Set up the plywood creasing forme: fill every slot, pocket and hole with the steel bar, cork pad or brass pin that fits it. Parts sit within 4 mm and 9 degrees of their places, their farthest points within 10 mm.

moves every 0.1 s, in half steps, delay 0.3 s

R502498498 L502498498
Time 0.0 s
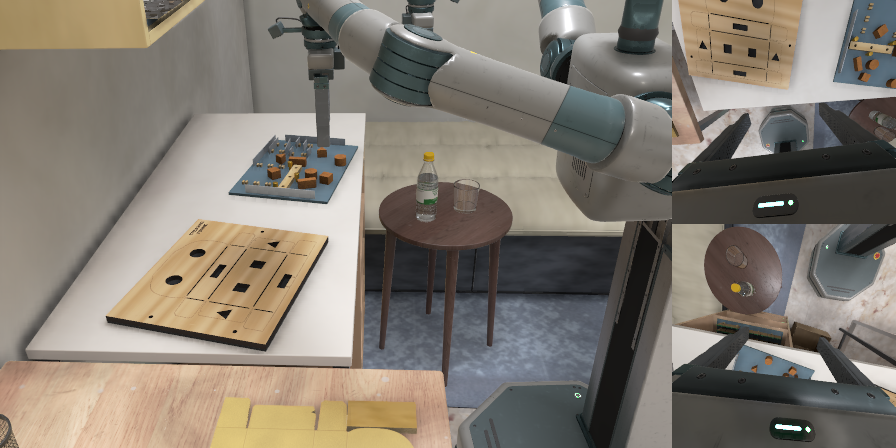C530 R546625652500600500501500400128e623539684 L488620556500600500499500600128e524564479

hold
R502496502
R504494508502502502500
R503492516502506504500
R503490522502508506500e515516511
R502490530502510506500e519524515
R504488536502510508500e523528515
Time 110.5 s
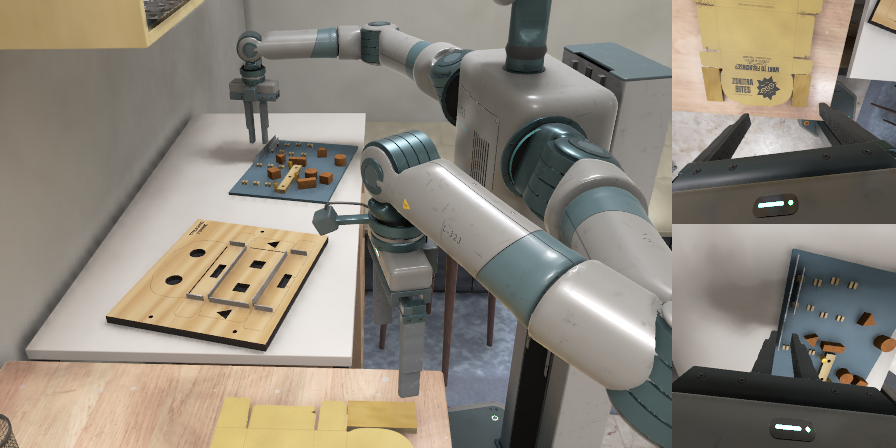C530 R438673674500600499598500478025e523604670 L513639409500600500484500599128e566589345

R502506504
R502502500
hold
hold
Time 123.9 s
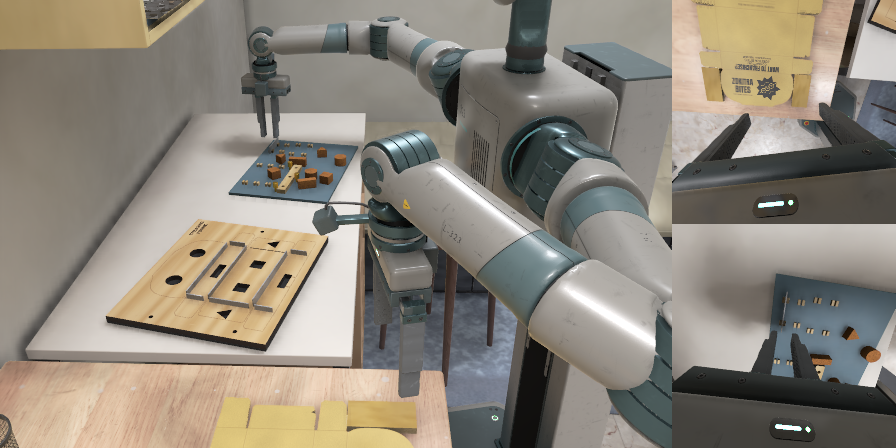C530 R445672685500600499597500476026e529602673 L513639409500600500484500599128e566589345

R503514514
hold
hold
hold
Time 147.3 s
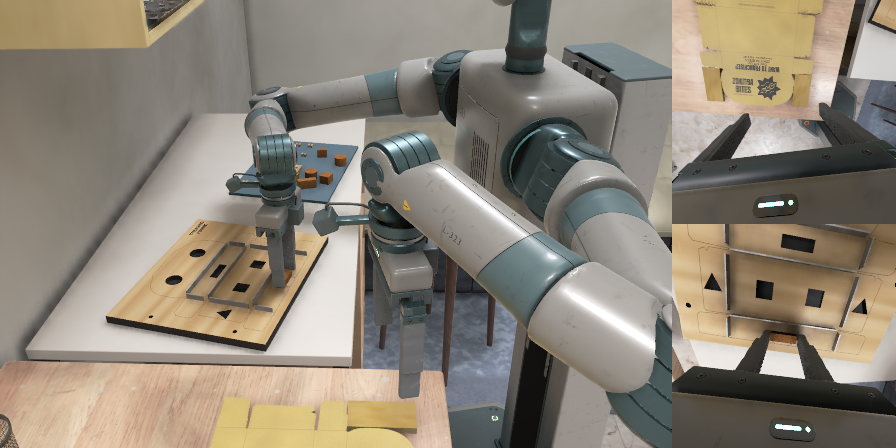C530 R466680517500600500528500596052e459622601 L513639409500600500484500599128e566589345

R487474617500518500500
R487486627500520500500
R487494631500520500500
R485498631500520500500
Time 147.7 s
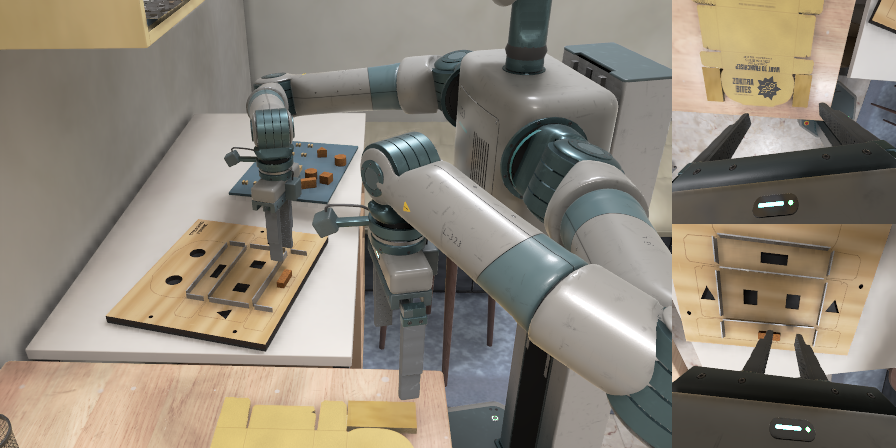C530 R464671530500600500535500594041e463617614 L513639409500600501484499599128e566589345

R485498631500520500500
R485500631502520500500
R485498631502520500500
R485500631502522500500
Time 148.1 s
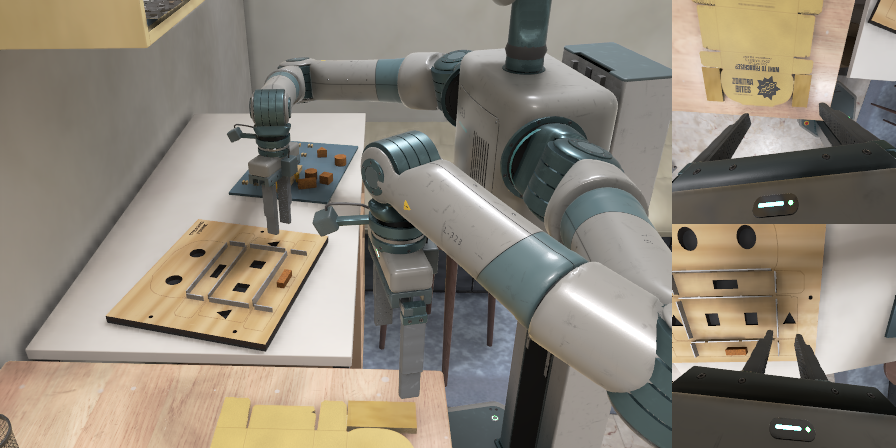C530 R461671554500600499547501588041e477615637 L513639409500600501484499599128e566589345

R485498631500522500500
R485498631500520500500
R487498631500520500500
R487500631502520500500
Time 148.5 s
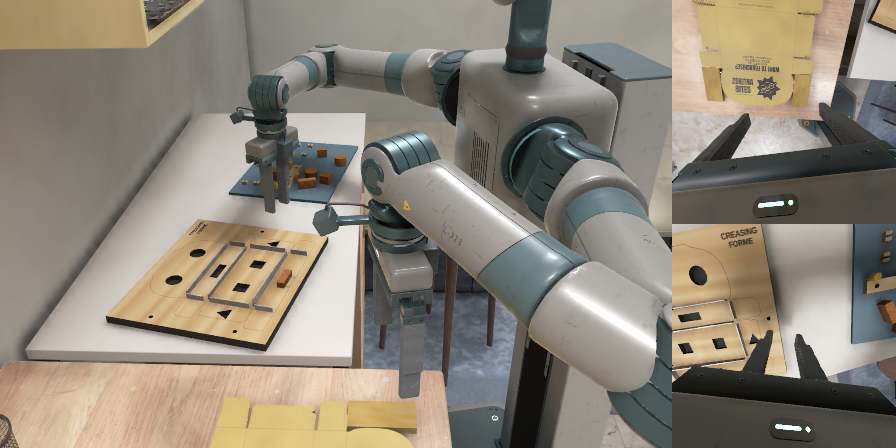C530 R458671577500600500558500581041e494611654 L513639409500600500484500599128e566589345

R485498631502522500500
R485498629502522500500
R485498629502520500500
R485500629502520502500
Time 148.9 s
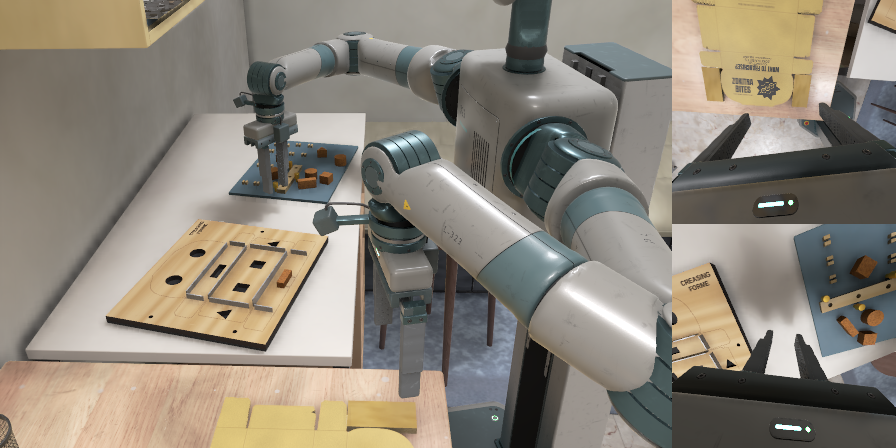C530 R455671601500600500568500574041e511607665 L513639409500600500484500599128e566589345

R487502621500518502500
R488504611500518502500
R489506596502516500500
R492508580502514500500
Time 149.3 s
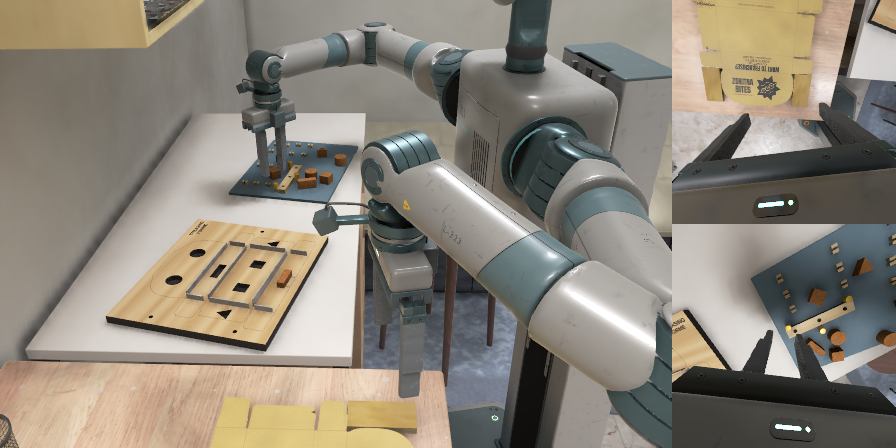C530 R452671624500600500577500564041e523603671 L513639409500600500484500599128e566589345

R495514560502510500500
R496516544502506502500
R499516526502504502500
R501512514
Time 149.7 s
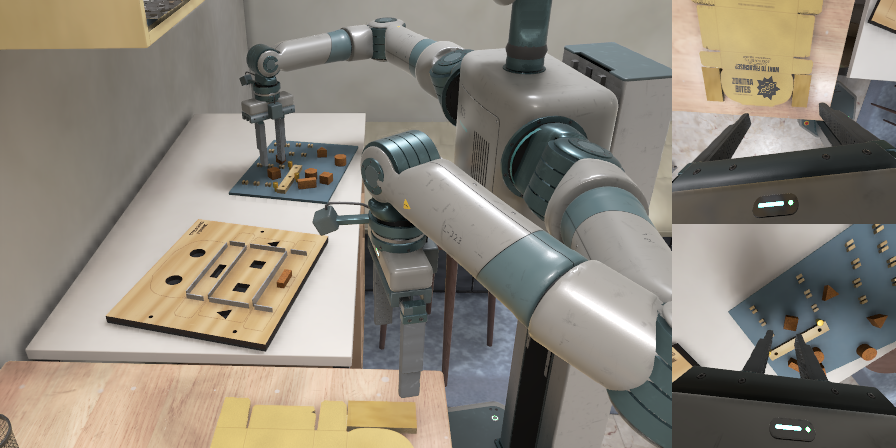C530 R450673639501600500582500557041e528602672 L513639409500600500484500599128e566589345

R502508504
R502502500500500500500
hold
hold
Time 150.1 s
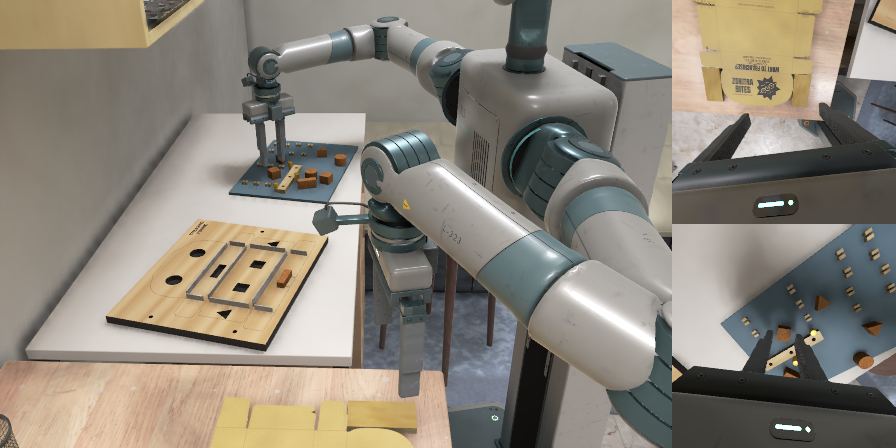C530 R450675643500600500583500556041e529602673 L513639409500600500484500599128e566589345

hold
hold
R502498498
R502498496
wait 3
R502508500500500500496
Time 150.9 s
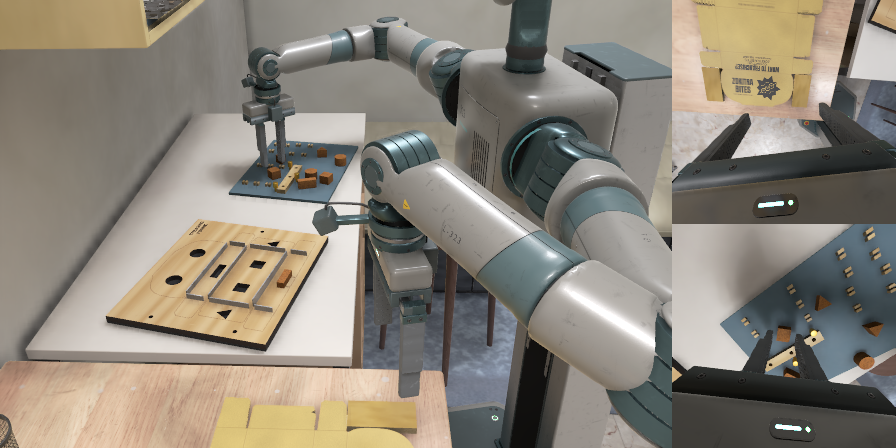C530 R450676642500600500583500556041e529602673 L513639409500600500484500599128e566589345

R502520500
R502528500
R502528500
R502522498
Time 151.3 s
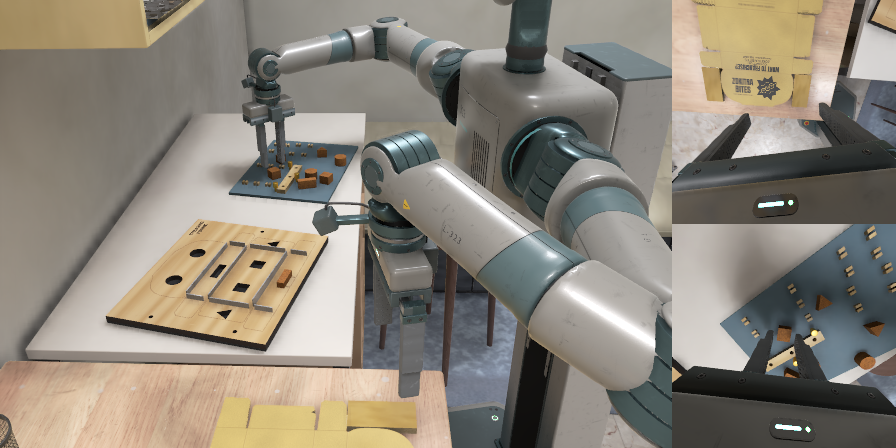C530 R450677642500600500583500556037e529602672 L513639409500600500484500599128e566589345

R502514498
R502506498
hold
hold
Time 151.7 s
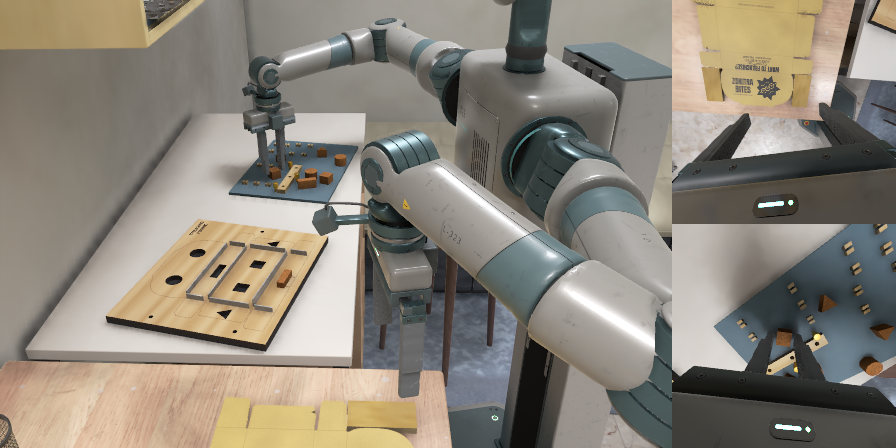C530 R450682642500600500583500556037e529603672 L513639409500600500484500599128e566589345

R502498500500500500463
hold
hold
hold
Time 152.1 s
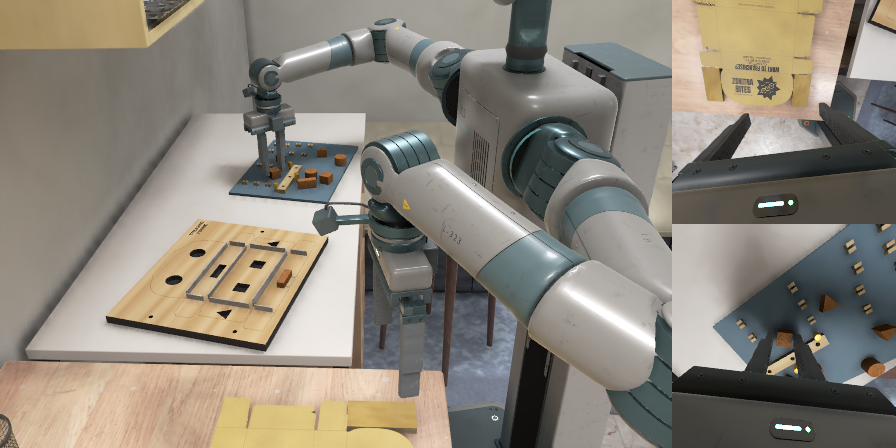C530 R450682642500600500583500556026e529603672 L513639409500600500484500599128e566589345

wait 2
R502484500
R502468500
R502446500
R502432492
R500434462500494500500
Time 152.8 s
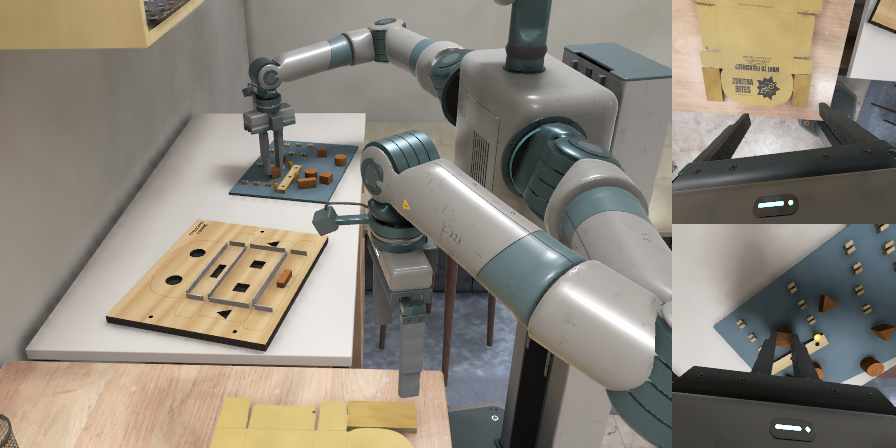C530 R450680642500600500583500556026e529603672 L513639409500600500484500599128e566589345

R498446426500488500500
R496466394500484500500e445508483
R497482376500482500500e435510478
R497492370500480500500
